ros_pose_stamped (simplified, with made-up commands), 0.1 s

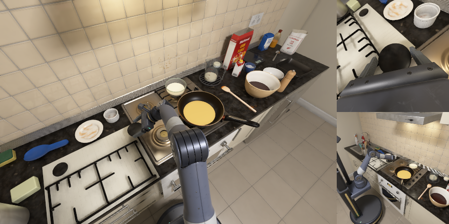R 638 45 84, 26 72 -64, 94 -35 -1, 93. Base. Camera 143 89 792, 56 -29 -78, -47 -88 -1
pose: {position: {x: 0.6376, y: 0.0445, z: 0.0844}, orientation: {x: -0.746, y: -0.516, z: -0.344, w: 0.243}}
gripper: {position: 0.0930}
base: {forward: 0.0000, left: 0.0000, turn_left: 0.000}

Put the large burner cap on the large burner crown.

pose: {position: {x: 0.6213, y: 0.0146, z: 0.0848}, orientation: {x: -0.785, y: -0.456, z: -0.362, w: 0.213}}
gripper: {position: 0.0870}
